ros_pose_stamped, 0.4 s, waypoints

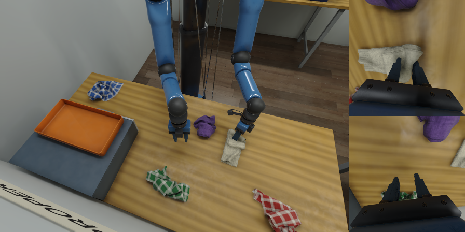R 553 -203 128, 14 3 -99, 24 97 6, 40. L 544 109 23, 17 -20 -96, -63 73 -26, 32. Base. Camera 900 -262 885, -54 5 -84, 16 99 -4
right_pose: {position: {x: 0.5530, y: -0.2029, z: 0.1281}, orientation: {x: 0.121, y: 0.990, z: 0.023, w: 0.068}}
right_gripper: {position: 0.0400}
left_pose: {position: {x: 0.5435, y: 0.1089, z: 0.0228}, orientation: {x: -0.348, y: 0.928, z: -0.125, w: 0.047}}
left_gripper: {position: 0.0315}
base: {forward: 0.0000, left: 0.0000, turn_left: 0.000}

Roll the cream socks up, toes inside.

right_pose: {position: {x: 0.5531, y: -0.2029, z: 0.1280}, orientation: {x: 0.121, y: 0.990, z: 0.023, w: 0.068}}
left_pose: {position: {x: 0.5471, y: 0.1045, z: 0.0205}, orientation: {x: -0.348, y: 0.928, z: -0.124, w: 0.046}}
left_gripper: {position: 0.0201}
base: {forward: 0.0000, left: -0.0001, turn_left: 0.000}
